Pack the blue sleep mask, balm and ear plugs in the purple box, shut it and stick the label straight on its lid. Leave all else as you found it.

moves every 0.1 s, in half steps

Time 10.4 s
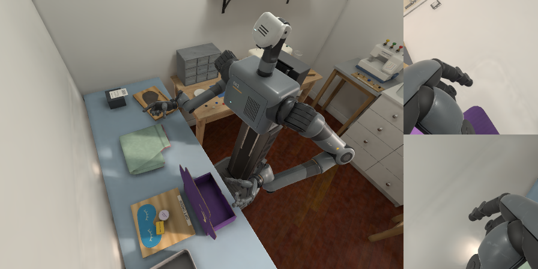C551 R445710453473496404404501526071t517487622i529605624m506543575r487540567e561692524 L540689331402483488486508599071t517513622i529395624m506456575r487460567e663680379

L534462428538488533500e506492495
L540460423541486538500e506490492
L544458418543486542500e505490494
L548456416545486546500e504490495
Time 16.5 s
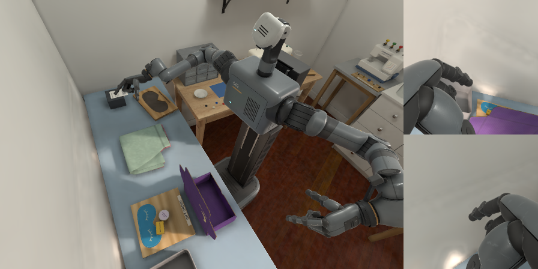C551 R413680456476556421405502531071t517487622i529605624m506543575r487540567e517666544 L580644304442560555569500572071t517513622i529395624m506456575r487460567e671650364

R494466491513502500500
R497484498
hold
hold
hold
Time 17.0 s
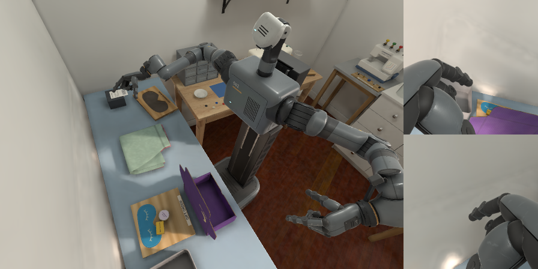C551 R412676455475560424405500531071t517487622i529605624m506543575r487540567e514663544 L580643304442560555569500572071t517513622i529395624m506456575r487460567e671650364

B500500501
B498500510
B495500527
R501498498 L504500501 B491500546
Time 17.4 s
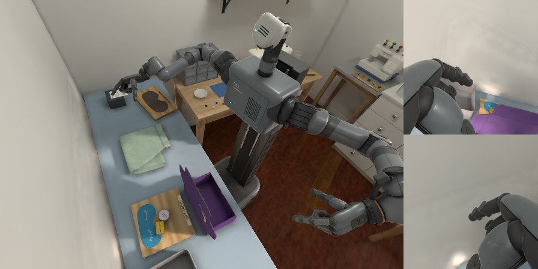C551 R413676448479560423404501527071t517487622i529605624m506543575r487540567e512663543 L587644305440560552565500576071t517513622i529395624m506456575r487460567e674650367

B489499559
R505498496 B488499563
L504498501 B488499560
L499498502500498500500 B490499550
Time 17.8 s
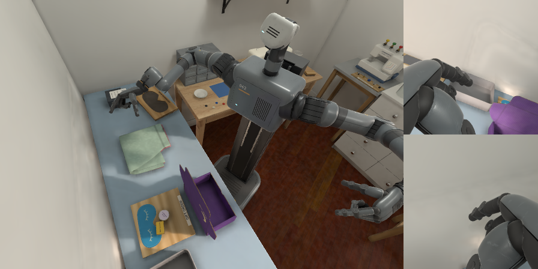C551 R420676419493560420400500508071t517487622i529605624m506543575r487540567e498663531 L618643312431560540550500587071t517513622i529395624m506456575r487460567e690650389

B493500535
R496502502 L494500498 B497500517
R496500502 L495502496500502500500
R496502502 L495502496
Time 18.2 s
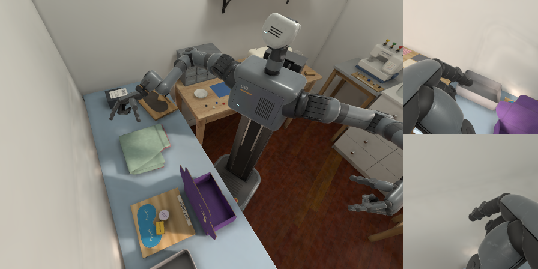C551 R422676412497560420400500503071t517487622i529605624m506543575r487540567e494663526 L625643315429560536545500589071t517513622i529395624m506456575r487460567e695650398

hold
hold
hold
hold
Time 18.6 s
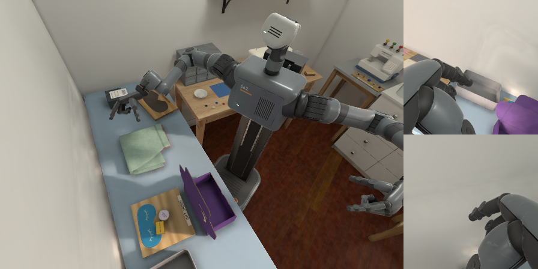C551 R421676413497560420400500504071t517487622i529605624m506543575r487540567e494663527 L624643314429560537546500589071t517513622i529395624m506456575r487460567e695650397

hold
hold
R500506500 L500504500
R500516500e500516500 L500516500e500516500
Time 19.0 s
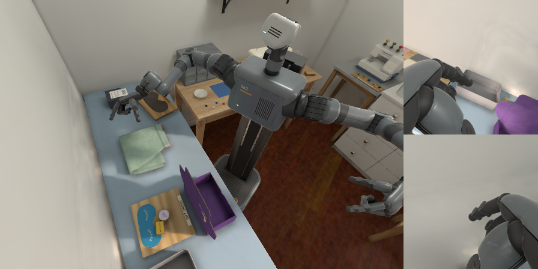C551 R421677413497560420400500504071t517487622i529605624m506543575r487540567e494663527 L624644314429560537546500589071t517513622i529395624m506456575r487460567e695650397

R500530500e500532500 L500530500e500532500
R500542500e500540500 L500542500e500540500
R500550500e503546500 L500552500e500544503
R500548500e501546498 L500548500e499544502
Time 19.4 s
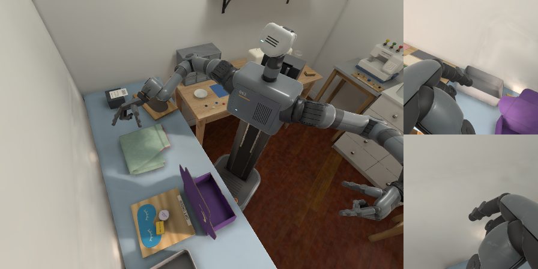C551 R422686413497560420400500504071t517487622i529605624m506543575r487540567e494672527 L624653314429560537546500589071t517513622i529395624m506456575r487460567e695659398

R500538500e500540500 L500538500e500540500
R500538500e500538500 L500536500e500538500
R500534500e500536500 L500534500e500536500
R500534500e500534500 L500536500e500536500
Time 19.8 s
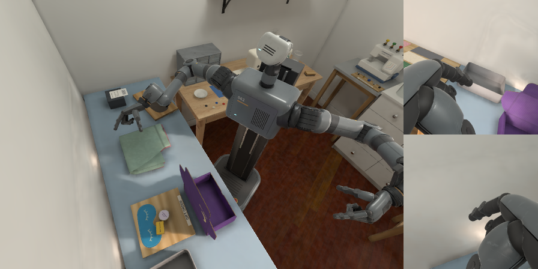C551 R421695413497560420400500504071t517487622i529605624m506543575r487540567e494681526 L624663314429560537546500589071t517513622i529395624m506456575r487460567e695667398

R499536502e502534501 L499536502e500536500
R499534502e502534501 L499534502e501534498
R500534503e499534502 L500532500e501534498
R500536500e499538502 L500534500e500538497
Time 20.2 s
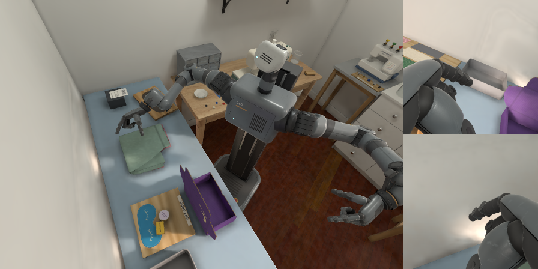C551 R421703413497560420400500504071t517487622i529605624m506543575r487540567e495688527 L624671314429560537546500589071t517513622i529395624m506456575r487460567e695675398

R500530500e497536500 L500532500e501538496
R500518500e497524500 L498520499e501526496
L500506500
R501500498
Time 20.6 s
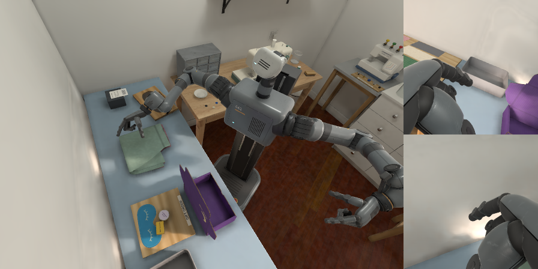C551 R421707413497560420400500504071t517487622i529605624m506543575r487540567e494694527 L624674314429560537546500589071t517513622i529395624m506456575r487460567e695681397

hold
hold
R504504488502492504500t500502500i499496501
R509508474505484506500t500507502i499490502
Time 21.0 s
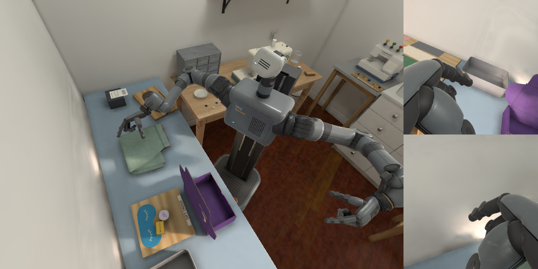C551 R422707412498560420400499501070t517487622i529604624m506543575r487540567e494693527 L624674314429560537546500589071t517513622i529395624m506456575r487460567e695681397

R515510464508476509500t500512502
R519512454509468512500t500512501i499493500
R521512448508466513500i500496500
R521510448508466513500t500504499i500497500
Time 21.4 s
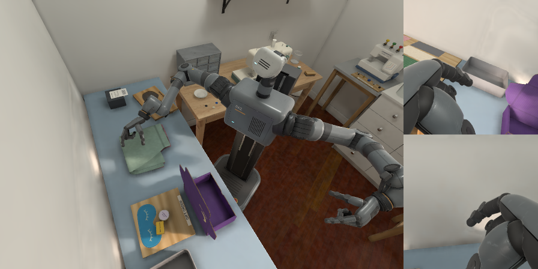C551 R426709402510566425403491479051t517501625i528594625m506543575r487540567e487687524 L624674314429560537546500589071t517513622i529395624m506456575r487460567e695681397

R521512448510466513500t500503501i499490501m500500498r500500499e459436474
R521512448510466513500t500500499i500498500m500500499r500501500
R524512448509466512500t500508500i500494500m500500499r500500499
R524512448508468513500t500517499i499488500m500500497r500500497
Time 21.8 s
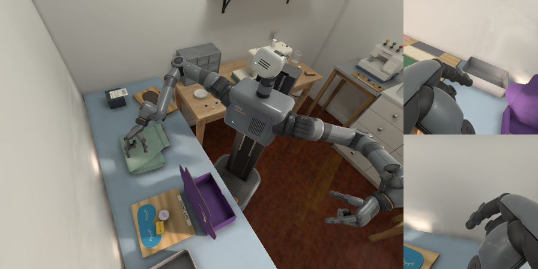C551 R432713390523573436414484451044t517505624i527587625m506543574r487540566e478672516 L624674314429560537546500589071t517513622i529395624m506456575r487460567e695681397

R519510454509472512500t499498500i500503500m500500501r500500501
R516508462507474510500r500500501
R512506467506476509500t500489499i501510499e479470464
R514506465506476509500e478508469
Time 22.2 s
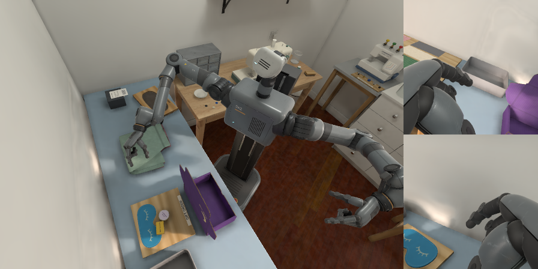C551 R436715382529578445427481435048t516502624i528591625m506543575r487540567e472661507 L624674314429560537546500589071t517513622i529395624m506456575r487460567e695681397

R518510459507472510500e476534469
R523510452509468512500
R527510448510466513500
R526510449510466513500 L501500498
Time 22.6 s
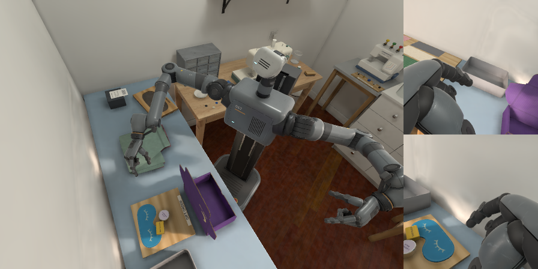C551 R441717371534584458446480418050t517501623i528591625m506543575r487540567e466671498 L624674314429560537546500589071t517513622i529395624m506456575r487460567e695680397

R523510450509466514500
R522510451509466514500
R523510452508466513500
R523510452508466513500
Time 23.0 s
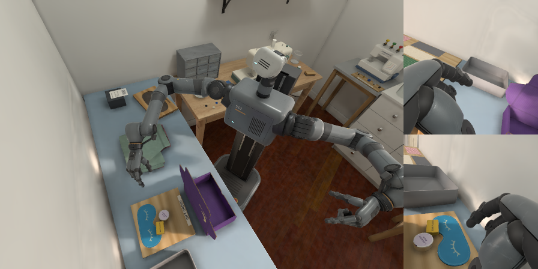C551 R446720361535590473472482406050t517501623i528591625m506543575r487540567e462682484 L624674314429560537546500589071t517513622i529395624m506456575r487460567e695680397

R523510452508466513500
R523510452508466513500
R523510452508466513500
R522510454508468513500
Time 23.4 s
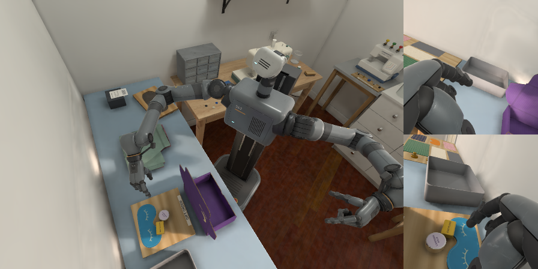C551 R450722352532594485496486401050t517501623i528591625m506543575r487540567e460687468 L624674314429560537546500589071t517513622i529395624m506456575r487460567e695680397

R524510455509466514500
R522508457509466514500
R522510457508468513500
R522510457508468513500
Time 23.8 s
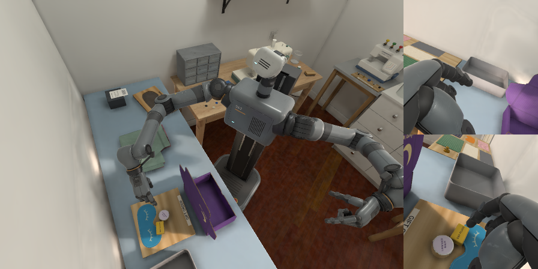C551 R455725343524597499523493403050t517501623i528591625m506543575r487540567e462687450 L624674314429560537546500589071t517513622i529395624m506456575r487460567e695680397

R524510458508466513500
R522508464507472510500
R516506472506480509500
R508504486504488505500 L499500502
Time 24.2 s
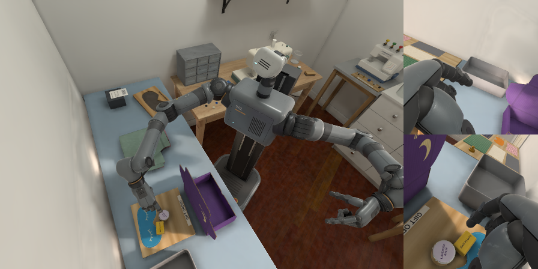C551 R459727334515598509545502410050t517501623i528591625m506543575r487540567e466685435 L624674314429560537546500589071t517513622i529395624m506456575r487460567e695680397

hold
hold
hold
R506516489
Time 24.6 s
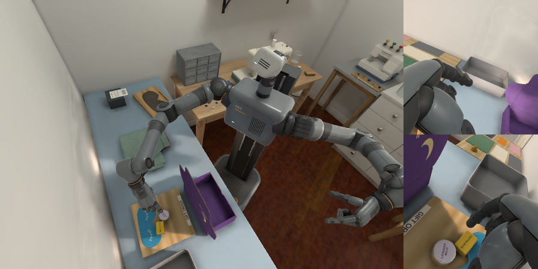C551 R459727334515598509545502411050t517501623i528591625m506543575r487540567e467685434 L624674314429560537546500589071t517513622i529395624m506456575r487460567e695680397

R513534480499500502500
R519552472 L501500498
R522564474
R518566486498500499500
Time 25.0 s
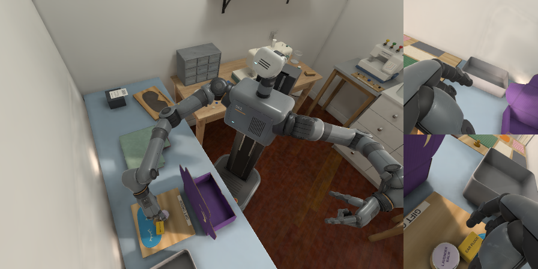C551 R464740329515598509545502411050t517501623i528591625m506543575r487540567e470689429 L624674314429560537546500589071t517513622i529395624m506456575r487460567e695680397

R511562498e507520500
R506550505
R502536504
R503530502
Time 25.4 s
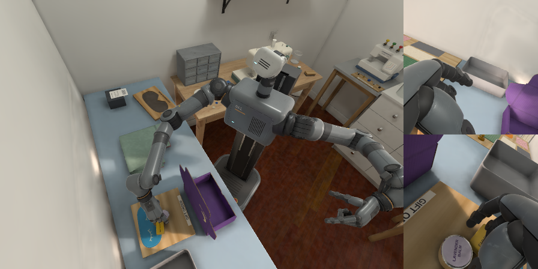C551 R465750330515598509545501411050t517501623i528591625m506543575r487540567e472693429 L624674314429560537546500589071t517513622i529395624m506456575r487460567e695681397

R503528502
R502516501
R500504500
R500500500
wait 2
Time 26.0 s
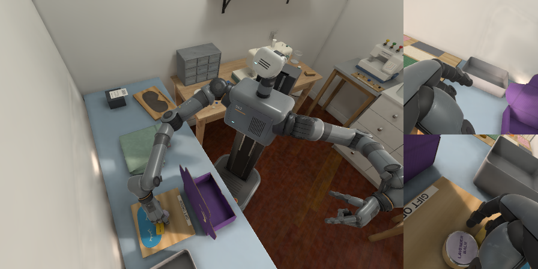C551 R465753330515599509545501411050t517501623i528591625m506543575r487540567e472694429 L624674314429560537546500589071t517513622i529395624m506456575r487460567e695681397

R500502500
R500506500
R500506500
R500506500
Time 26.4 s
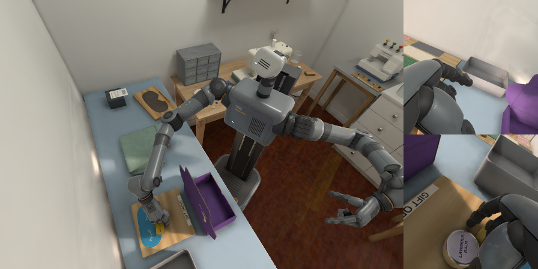C551 R465754330515599509545501411050t517501623i528591625m506543575r487540567e473695429 L624674314429560537546500589071t517513622i529395624m506456575r487460567e695681397

R500506500
R500508500
R500508500
R500506500
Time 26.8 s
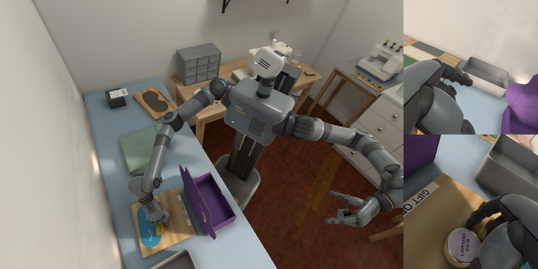C551 R465756330515599509545501411050t517501623i528591625m506543575r487540567e473695428 L624674314429560537546500589071t517513622i529395624m506456575r487460567e695681397

R500506500
R499506502
R500500500
R499500502
hold
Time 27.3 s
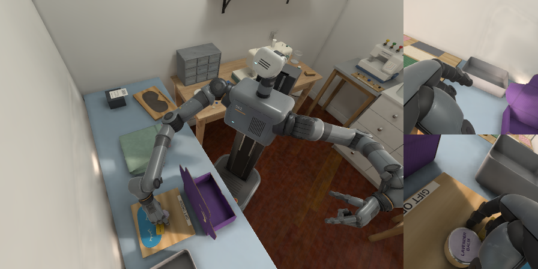C551 R465756330515599509545501411050t517501623i528591625m506543575r487540567e474695428 L624674314429560537546500589071t517513622i529395624m506456575r487460567e695681397

hold
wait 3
R499498502t500500501
R499496502t500504500i500497500
Rt500510500i499491500
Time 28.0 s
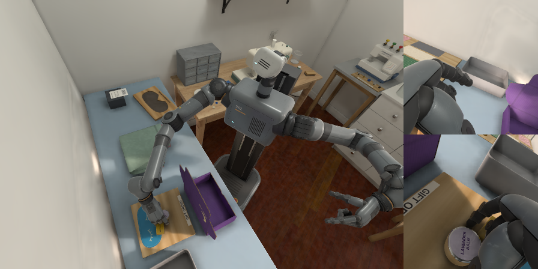C551 R465756330515599509545501411050t517501624i528591625m506543575r487540567e473695428 L624674314429560537546500589071t517513622i529395624m506456575r487460567e695681397

Rt500511500i499487500
Rt500511500i499488500
Rt500510500i499488500
Rt500509500i500495500
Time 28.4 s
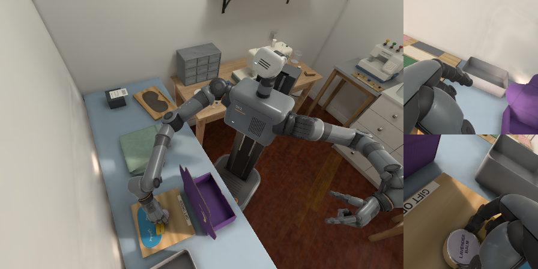C551 R465756330515599509545501411030t517514624i526577625m506543575r487540567e473695428 L624674314429560537546500589071t517513622i529395624m506456575r487460567e695681397

Rt500498500
Rt501505499i499491498m500500498r500500498
Rt502512498i499484497m500500497r500500497
Rt502517498i499483497
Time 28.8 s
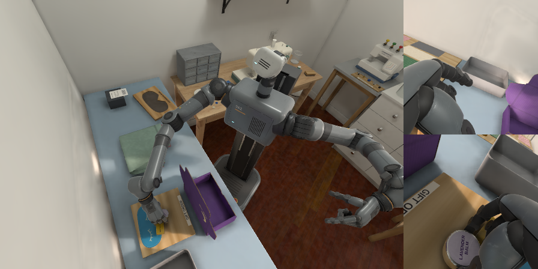C551 R465756330515599509545501411029t517513623i526575625m506544574r487540565e473695428 L624674314429560537546500589071t517513622i529395624m506456575r487460567e695681397

Rt502520497i499482496m500500497r500500497
Rt502520497m500500497r500500497
Ri498482496m500500497
Rt503520497m500500497r500500497
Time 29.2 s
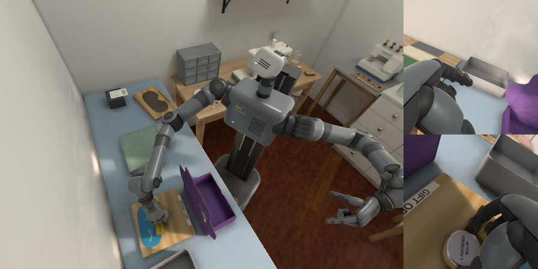C551 R465756330515599509545501411028t515514623i526574625m506544570r487540561e473695428 L624674314429560537546500589071t517513622i529395624m506456575r487460567e695681397

hold
R500498500m500500497r500500497
R500482500
R500464503t504520497m500500497r500501498
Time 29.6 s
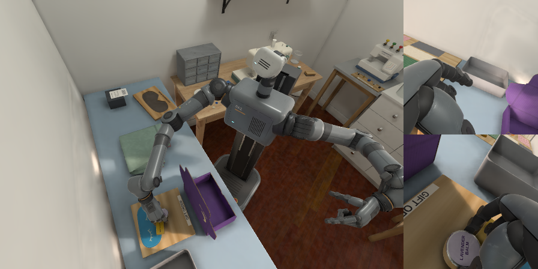C551 R465753330515599509545501411028t515514623i526574625m506544566r487540558e473695429 L624674314429560537546500589071t517513622i529395624m506456575r487460567e695681397

R499444512500502503500
R498430526501504506500
R498424546502506507500m500501498r500501499
R499426564502508507500
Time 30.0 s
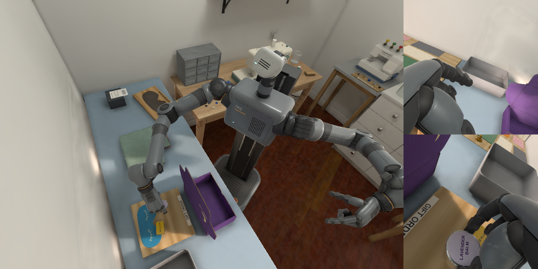C551 R465738337511599509542504409029t516514623i526574625m506544564r487542557e467691438 L624674314429560537546500589071t517513622i529395624m506456575r487460567e695681397

R502426571502508507500e465470584
R504426571502508507500e471464578
R508424569501506506500e478462573
R511424568501506506500e483458570
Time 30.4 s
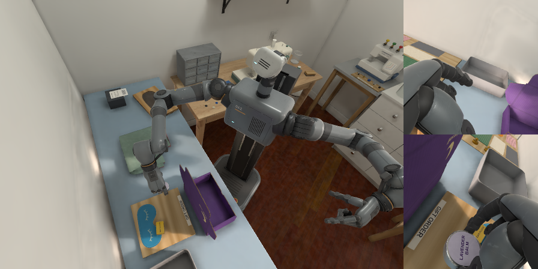C551 R466721353505599509536506407029t516514623i526574625m506545563r487542557e460684456 L624674314429560537546500589071t517513622i529395624m506456575r487460567e695681397

R516424569502506504500
R520424567500508503500
R522426567500508503500
R529428564500508503500
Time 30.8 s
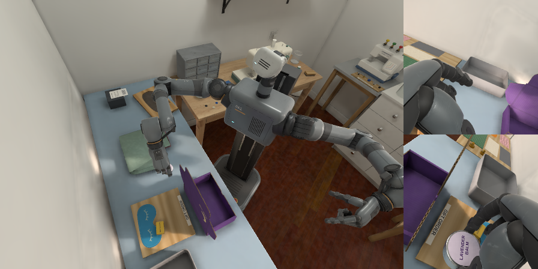C551 R471705368502600509530508405029t516514623i526574625m506545563r487542557e458674471 L624674314429560537546500589071t517513622i529395624m506456575r487460567e695681397

R539428562500508503500
R548432559500510503500
R563440552499514502500
R577452540498516499500
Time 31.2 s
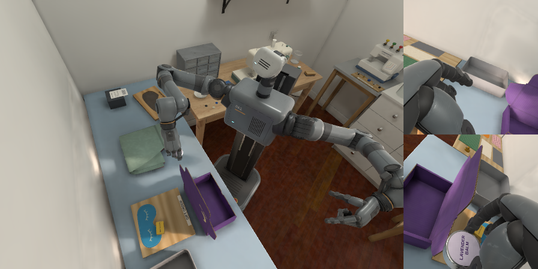C551 R483691380500600508521507403029t516514623i526574625m506545563r487542557e461664484 L624674314429560537546500589071t517513622i529395624m506456575r487460567e695681397

R588476519498516496500
R591500498498514496500
R572514484498512496500
R550520480498508496500
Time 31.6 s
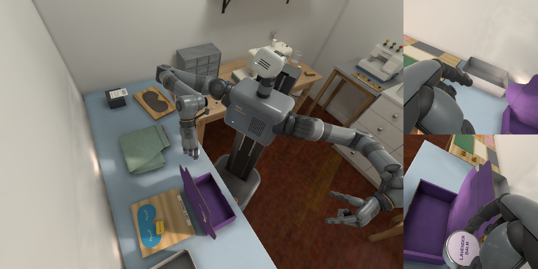C551 R501691379503600506511506401029t516514623i526574625m506545563r487542557e460663481 L624674314429560537546500589071t517513622i529395624m506456575r487460567e695681397

R542522481498506496500
R541524478500506497500e489584434 Le500498500
R550534467498510496500t505520497r500501500e497630410
R556548452498514493500e509602412
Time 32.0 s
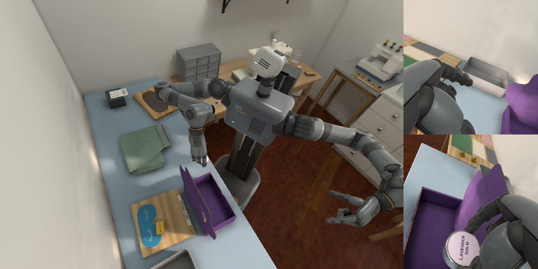C551 R511698372507600505505504400029t516514623i526574625m506545563r486543557e459680467 L624674314429560537546500589071t517513622i529395624m506456575r487460567e695680397

R559556444498512493500
R558560443496510495500
R552564441496510495500
R547566438498512493500
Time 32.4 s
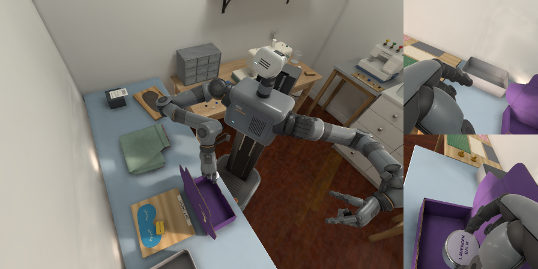C551 R523712359512599503496503400029t517514624i526574625m506545563r486543557e462691451 L624674314429560537546500589071t517513622i529395624m506456575r487460567e695680398

R539566434498512493500
R533566432495510494500
R526558442496508495500
R517544458498508496500
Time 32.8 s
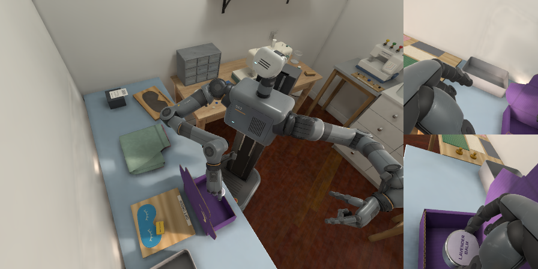C551 R531725346516599500489502401029t517514624i526574625m506545563r486543557e469699440 L624674314429560537546500589071t517513622i529395624m506456575r487460567e695680398

R508524476
hold
hold
hold
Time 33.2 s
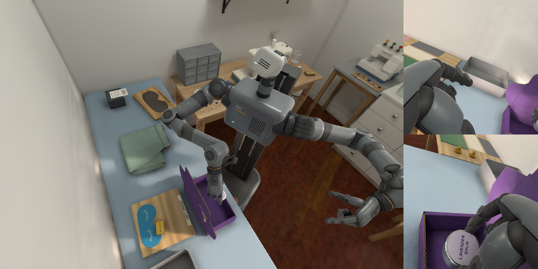C551 R531727344517599500488502401029t517514624i526574625m506545563r486543557e471701438 L624674314429560537546500589071t517513622i529395624m506456575r487460567e695680397

hold
hold
R496516492498500499500
R495534484
R495552476t502520497
